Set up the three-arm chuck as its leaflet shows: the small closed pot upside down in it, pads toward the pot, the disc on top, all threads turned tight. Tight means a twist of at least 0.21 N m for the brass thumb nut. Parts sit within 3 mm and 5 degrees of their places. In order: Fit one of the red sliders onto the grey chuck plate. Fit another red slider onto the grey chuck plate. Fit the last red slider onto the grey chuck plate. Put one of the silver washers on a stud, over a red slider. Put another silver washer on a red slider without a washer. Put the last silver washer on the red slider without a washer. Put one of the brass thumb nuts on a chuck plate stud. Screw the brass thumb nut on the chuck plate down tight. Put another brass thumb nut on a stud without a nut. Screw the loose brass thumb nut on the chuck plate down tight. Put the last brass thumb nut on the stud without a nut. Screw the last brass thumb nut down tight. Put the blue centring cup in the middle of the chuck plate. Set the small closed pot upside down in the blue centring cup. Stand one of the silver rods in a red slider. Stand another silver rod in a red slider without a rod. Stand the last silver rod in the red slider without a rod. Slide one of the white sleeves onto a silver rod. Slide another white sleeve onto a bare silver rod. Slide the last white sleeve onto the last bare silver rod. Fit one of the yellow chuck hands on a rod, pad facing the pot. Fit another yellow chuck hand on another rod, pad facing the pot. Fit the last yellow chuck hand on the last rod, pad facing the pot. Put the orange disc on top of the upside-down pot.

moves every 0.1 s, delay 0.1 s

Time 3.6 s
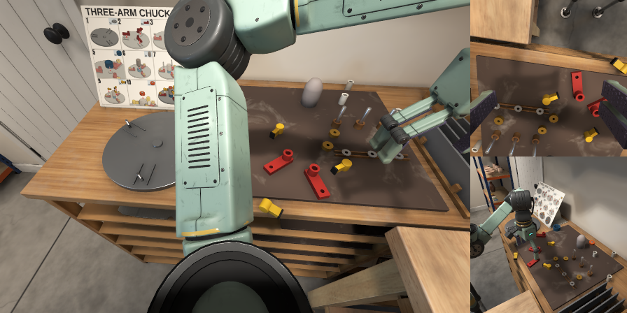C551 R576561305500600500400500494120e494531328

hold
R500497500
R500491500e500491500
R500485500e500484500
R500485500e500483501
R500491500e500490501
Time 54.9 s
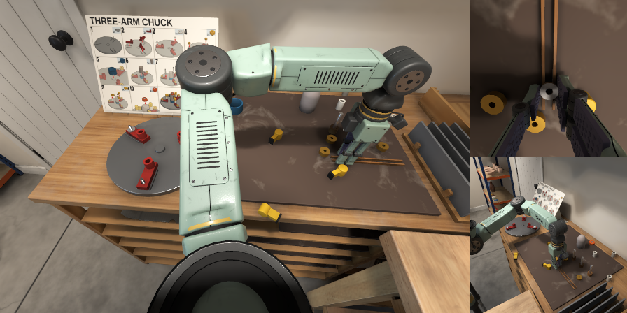C551 R580610344500600500493500400021e490551336

hold
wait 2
R498488500
R494477499
R480474497
R465477494
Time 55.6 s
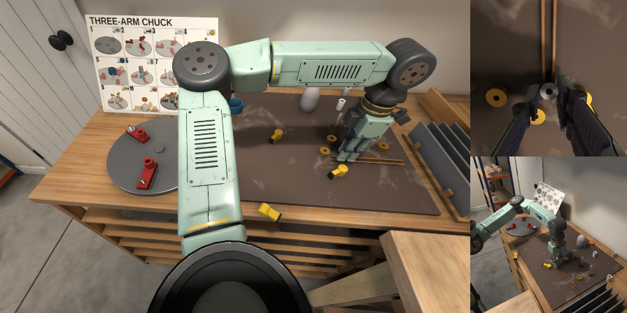C551 R579606343500600500493500400021e489548335

R453485493
R449494492
R447499492
R449500492
R448499492
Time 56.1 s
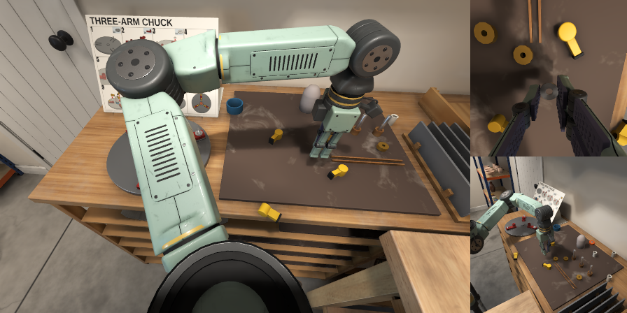C551 R555599340501600501493501400021e465546327

R447498492
R447499491
R447499491
R448499492
R447499492
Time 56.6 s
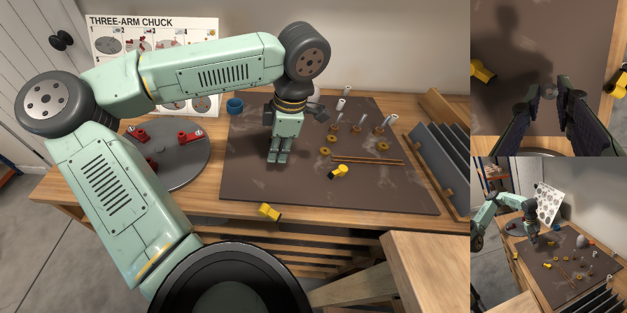C551 R526598335501600501493501400021e440550310

R447499492e465502452
R446499492e468499447
R448498492e474498447
R447498492e478498444
R447498492e483501447
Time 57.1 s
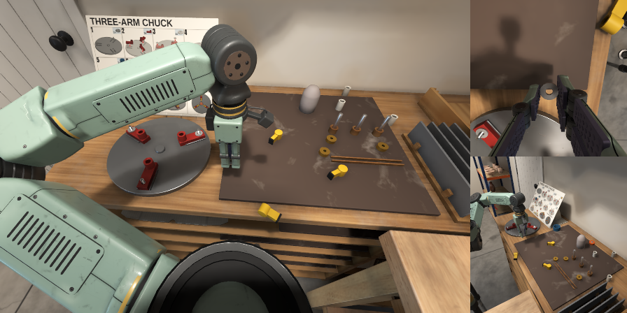C551 R495597330501600500493501400021e419553278

R447499492e488497446
R449499492e492495449
R448498491e497491449
R447498492e499497455
R449499493e499504462
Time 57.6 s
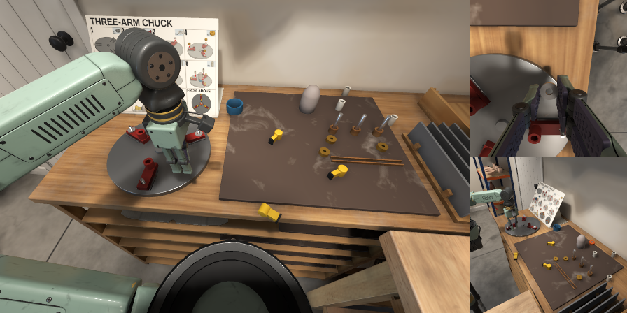C551 R469597325501600500493500400021e415552254

R451502493e503497465
R457506493e504496471
R471511495
R485514498
R495509500
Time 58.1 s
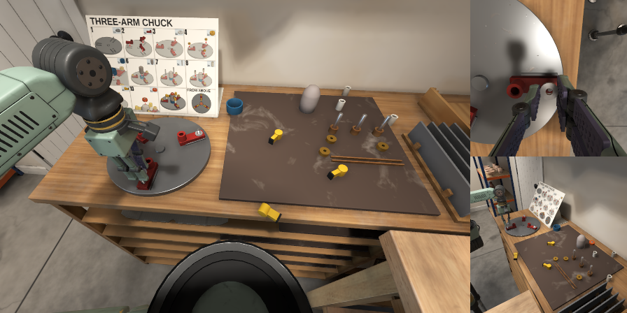C551 R445599321501600500493500400021e416553237

R499503500
hold
hold
R500503500
R500506500
R499507500
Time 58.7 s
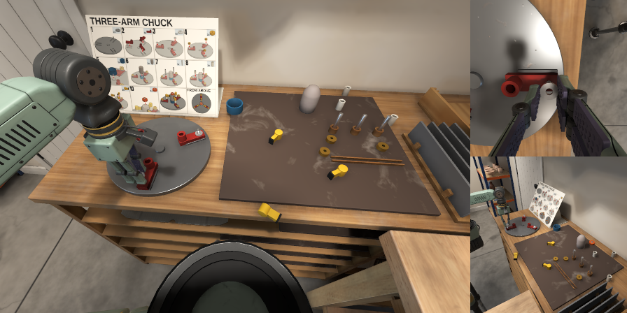C551 R444602321500600500493500400021e416555236

R499507500
R500508500
R500509500
R500508500
R500508500
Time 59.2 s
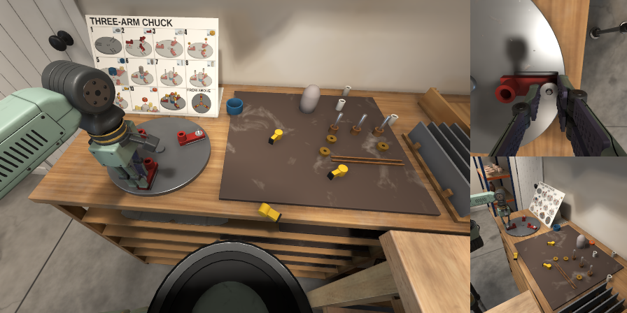C551 R444606321500600500493500400021e415557236

hold
hold
hold
R500500500500500500511
hold
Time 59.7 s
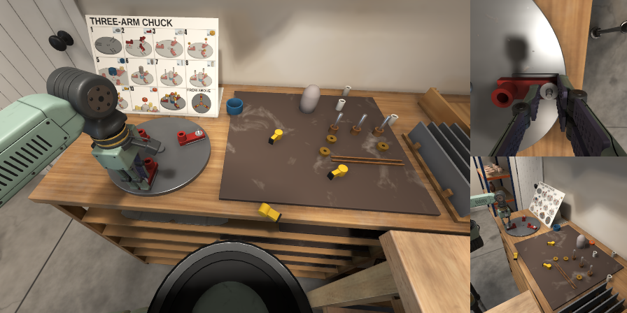C551 R444608321500600500493500400021e415558236

hold
hold
hold
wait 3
R501488500
R505476501500500500510
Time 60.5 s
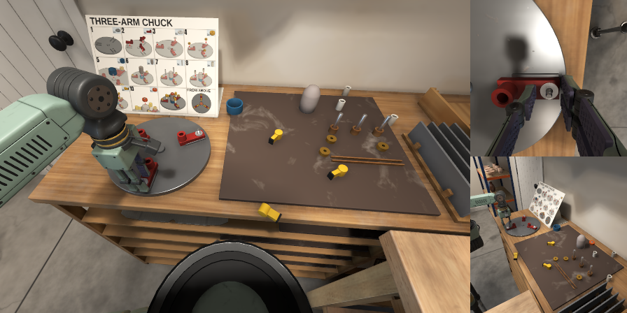C551 R444608321500600500493500400032e415557236

R518471503500497500500
R532475506500493500500
R544485509500489500500
R550496509499486500500e507474529
R552500510500484499500e505484535
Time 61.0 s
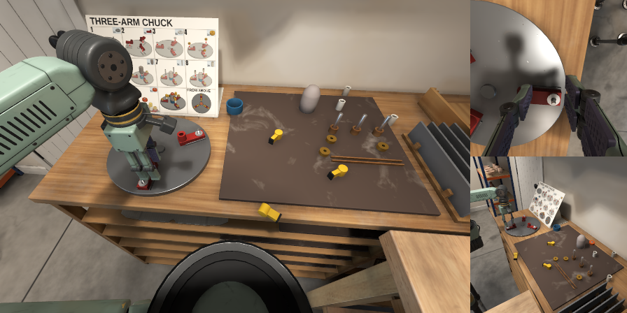C551 R457596324500600500503500400042e417548244

R552501510500483499500e504492541
R551501510500482499500e505496545
R552501510500482500500e507498548
R553500510501481499500e512501552
R553500510501480499500e515504555
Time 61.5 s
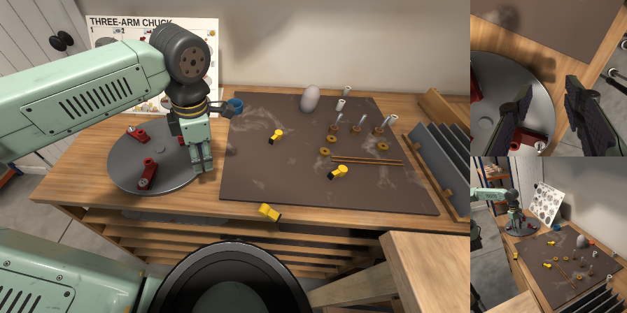C551 R485596329499600500534500406042e421542267

R552501510500480499500e519503554
R554501511500479499500e525502555
R554501511500479499500e529505554
R552500510501479499500e532505550
R551501510501479500500e535507548
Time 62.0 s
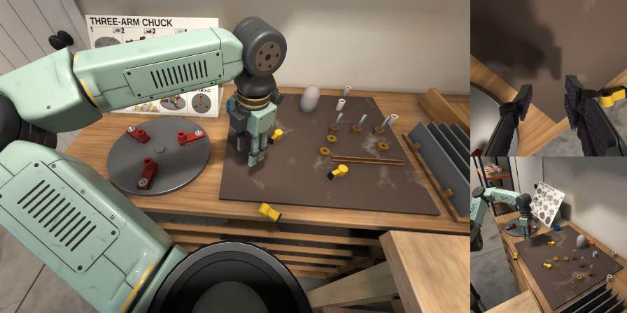C551 R514596335500600499567500426042e433543297

R551501510500479500500e539499541
R553501510500478499500e543499538
R552500510501479499500e543502534
R553500510501479499500e546500530
R552501511501479499500e548506529
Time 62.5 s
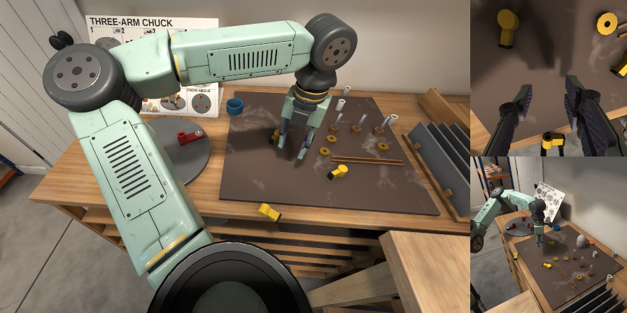C551 R542597341500600499591500458042e455543320

R551500510501479499500e547505524
R552501510500479499500
R553501511500480500500
R553500511501480500500e552497511
R552500511501481499500e550510512
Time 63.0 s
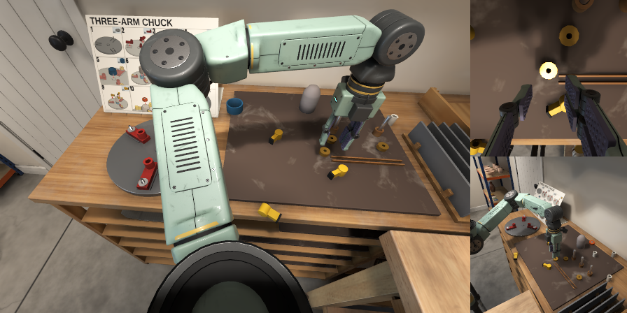C551 R571597346499600499600501495042e483543332

R553500511501481499500e551512509
R553501511501482499500
R553501510501483499500
R549504511501484499500
R542508510501487499500
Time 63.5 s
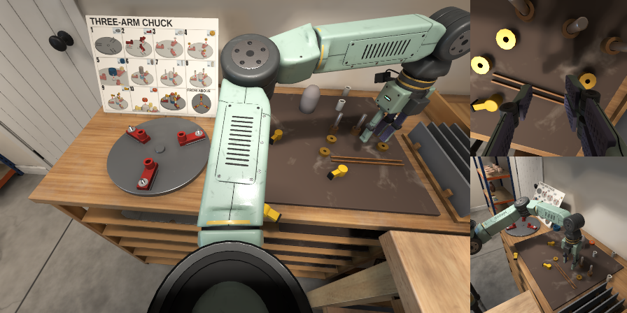C551 R600597352499600499596501529042e512546335

R529513507501491499500
R514514504501495499500
R504509503
hold
R500501501500500500500
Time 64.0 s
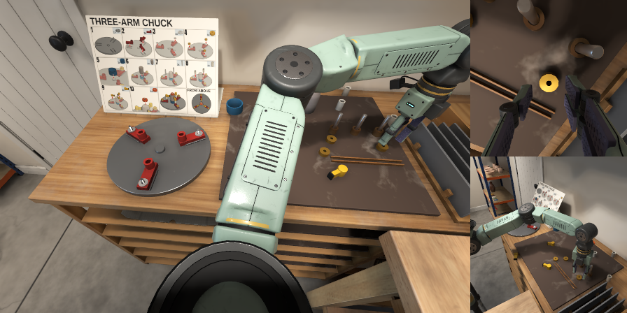C551 R614603355500600500590500543042e526550333

hold
hold
R499506500
R499512500
R499516500
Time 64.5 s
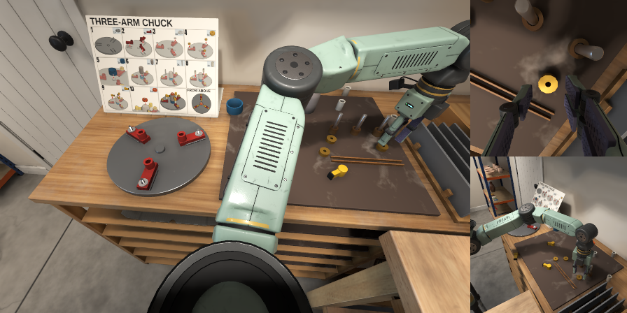C551 R613605355500600500590500543042e526551334

R500516500
R500513500
R500510501
R500505501
hold
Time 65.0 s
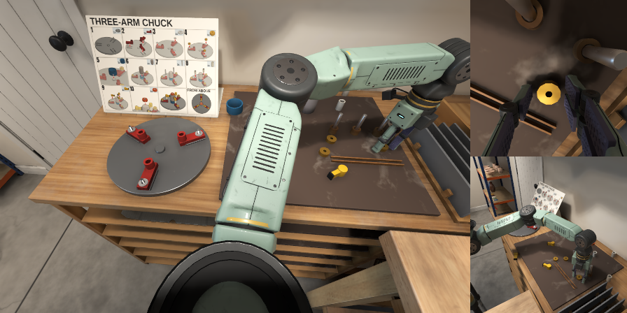C551 R613612355500600500590500543042e525554335

R500500500500500500477
hold
hold
hold
hold
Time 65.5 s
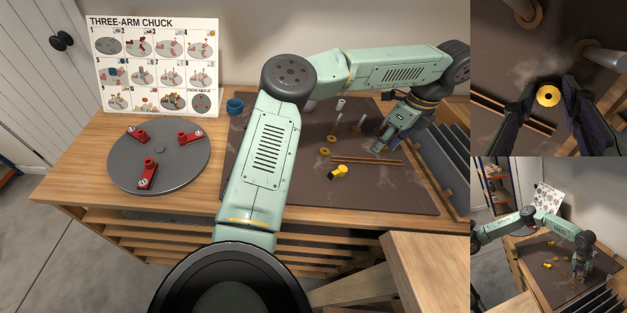C551 R613612355500600500590500543030e525554335

hold
hold
hold
hold
hold
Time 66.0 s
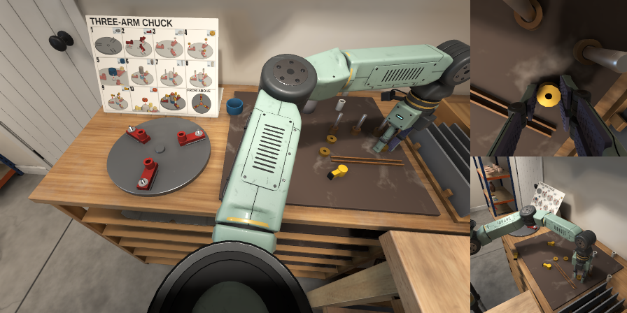C551 R613612355500600500590500543028e525554335

R497489500
R491478500500499500500
R476476502500496500500
R461481503500492500500
R452489505500488500500
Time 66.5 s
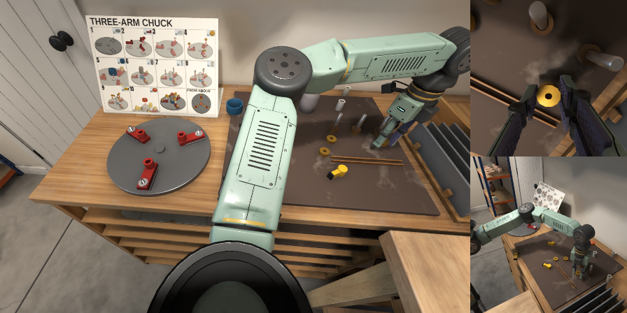C551 R608605355500600500589500546028e520550335

R448495505499486500500
R448498504499485501500
R448498504499485501500e452496496
R447498504499484501500e451499494
R447498504499484500500e452509495
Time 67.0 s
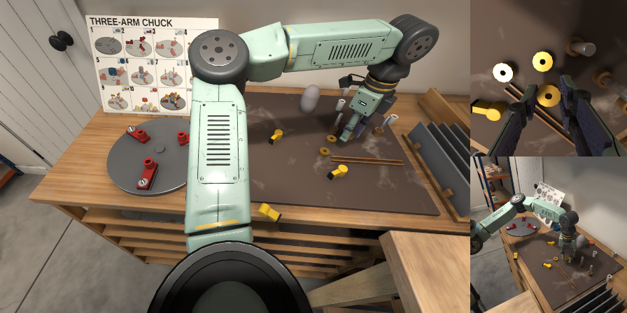C551 R581601357500600501575499566028e493544334

R447498505499484500500e453510493
R447498505499483501500e455504488
R448498505500482501500
R447498505500482501500
R448498504499482500500
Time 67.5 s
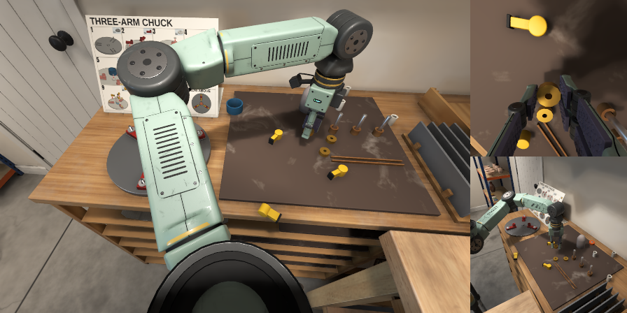C551 R553600360500600500550499586028e468546328

R448498504499482500500
R448498505500482501500
R447497505500482501500
R448497504500482500500e469501474
R448498504499482500500
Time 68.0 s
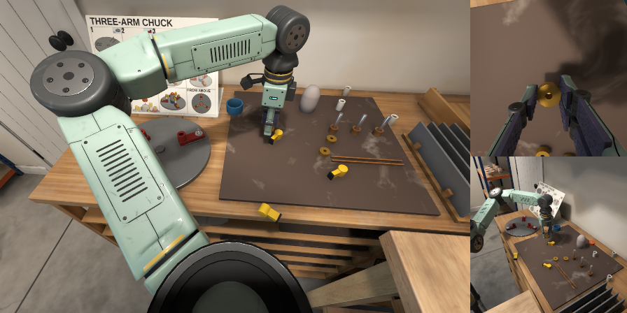C551 R524599362500600500519500598027e447544314

R448499505499482500500
R448498505500481501500
R448497504500481501500
R448497504500482501500
R447498505500482500500e483503475
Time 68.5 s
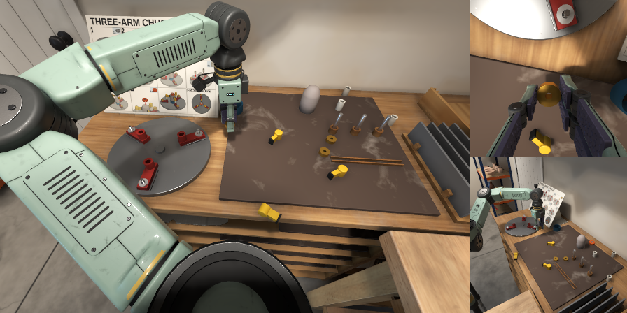C551 R496598364500600500484500599027e433545299

R448498505500482500500e485504477
R449498505500483500500e488502480
R449498504500484501500e490500481
R448498504500483501500
R447498505500483501500
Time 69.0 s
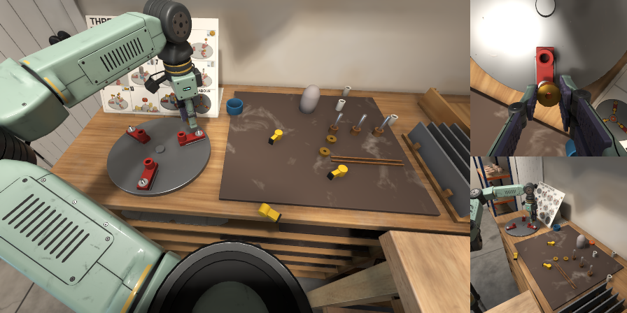C551 R467597366501600500453500588027e425546287

R447497505500484500500
R449497504500485500500
R449498504500485501500
R450499505500486501500
R452501505500487501500
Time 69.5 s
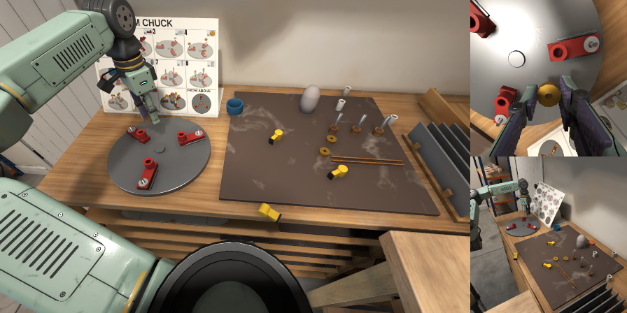C551 R439596368501600500429501570027e423546280

R457506504501489501500
R472511502501493501500
R486513501500496501500
R495508501
hold
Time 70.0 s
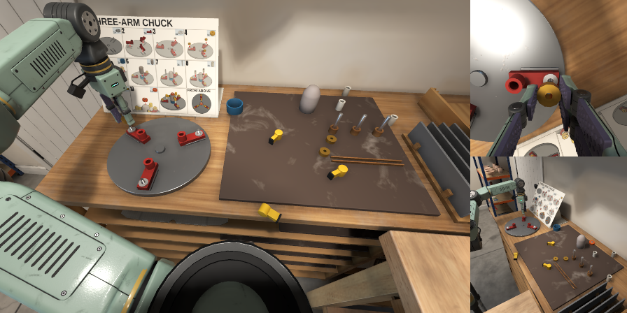C551 R420600370500600500417500556027e422549280

hold
R501500500
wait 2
R500503500498500501500
R500506499496500502500
R500509499496500502500
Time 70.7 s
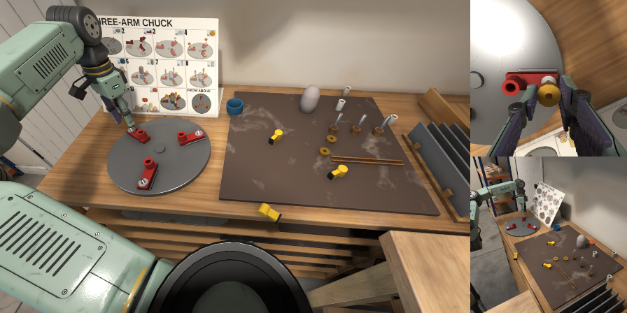C551 R420601370499600499417500556027e422549281

R501509500e499508504
R500509500e498508502
R500508500
R500505500
hold
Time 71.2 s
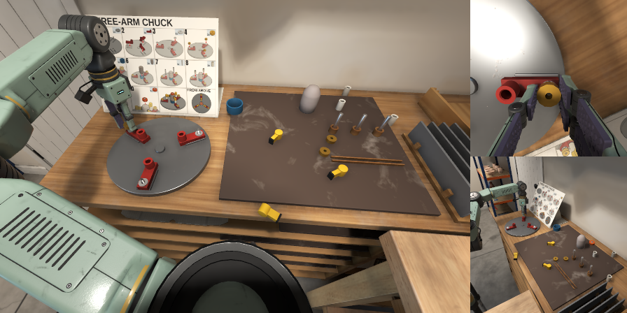C551 R420606370498600495417501556027e422551283

hold
R501500499499500500510
R501500499500500500509
hold
R500500500
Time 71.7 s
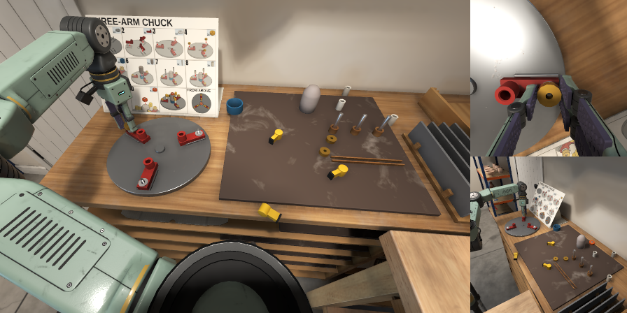C551 R420606370497600495417500556031e422551282

hold
hold
hold
R500501500502500499500
R500502501503500498500
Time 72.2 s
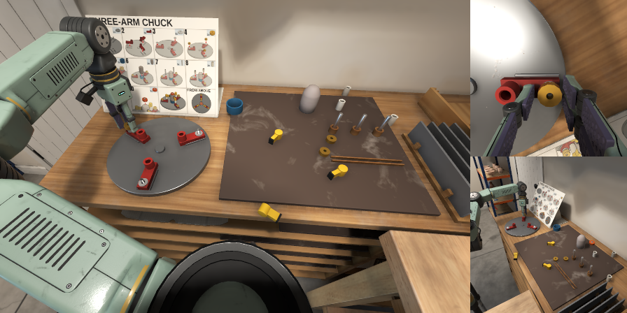C551 R420606370498600496417500556037e422551282

R500502501503500498500
hold
R500500500501500499500
hold
R500500500501500500483
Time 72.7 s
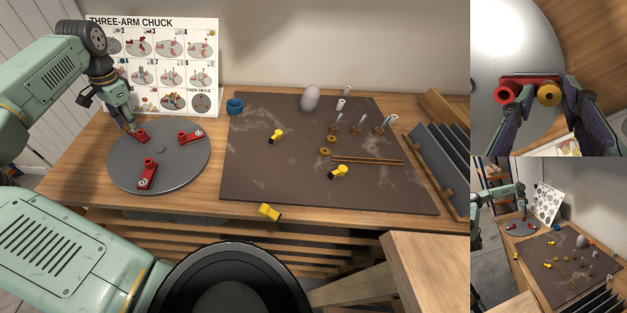C551 R420607370500600500417500556037e421553280

R500500500
hold
hold
hold
hold
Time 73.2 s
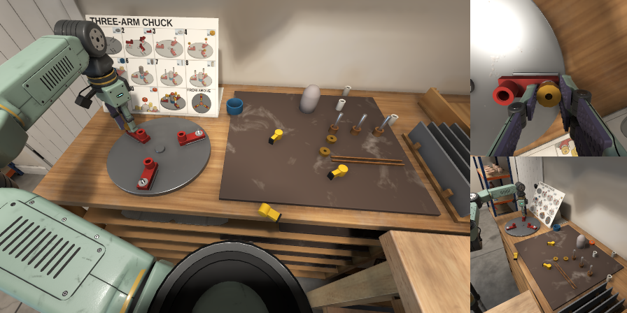C551 R420607370500600501417500556028e420553280

hold
hold
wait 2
R500500500499517500490
R500500500499534500500
R500500500500545500500
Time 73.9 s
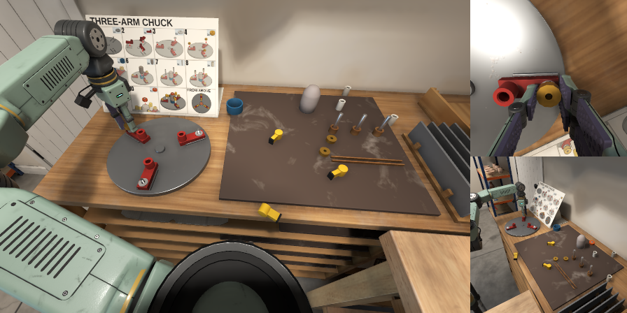C551 R420607370500600500428500570027e420553280

R500500500500551500500
R500500500500552500500
R500500500500553500500
R500500500500552500500
R500500500500554500500
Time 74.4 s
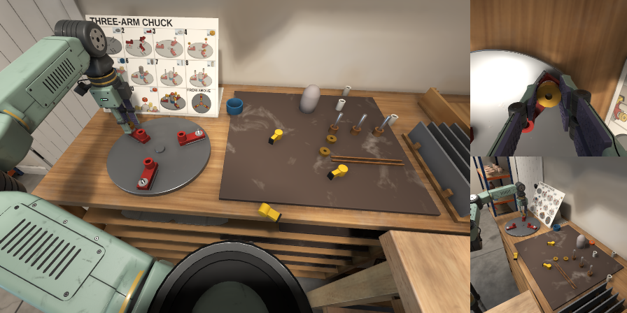C551 R420607370500600500505500600027e420556280

R500500500500554500500
R500500501500553500500
R500500501500553500500
R500500501500553500500
R500500501500553500500
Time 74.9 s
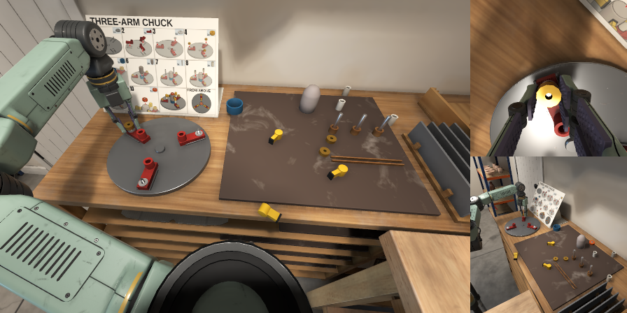C551 R420607370500600500587500549027e419559281

R500500501500553500500
R500500501500554500500
R500500501500554500500
R500500501500554500500
R501500501500554500500
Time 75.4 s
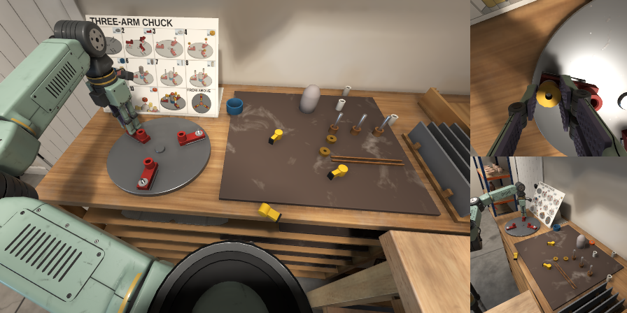C551 R420607370500600500589500454027e419561281

R501499501500553500500
R501499501500554500500
R501499501500552500500e500506503
R501499501500553500500e500500499
R501499501500554500500e501491498
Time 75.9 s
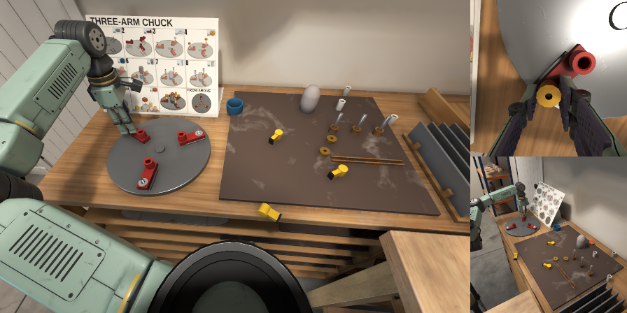C551 R420607370500600500509500400027e419564282

R501499501500555500500
R501499500500554500500
R501499500500551500500
R501499500500548500500
R501499500500539500500
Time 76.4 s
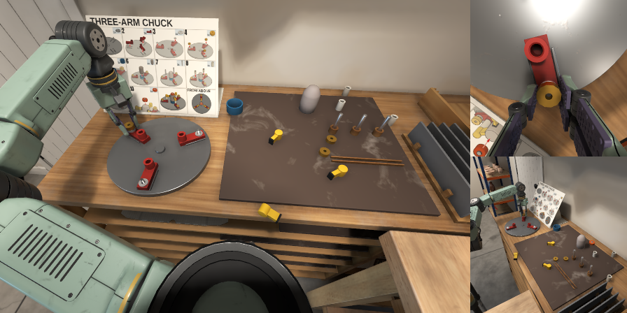C551 R420607370500600500420500440027e419563281

R501499500500524500500
R501499500500509500500
hold
hold
R501499500500500500510
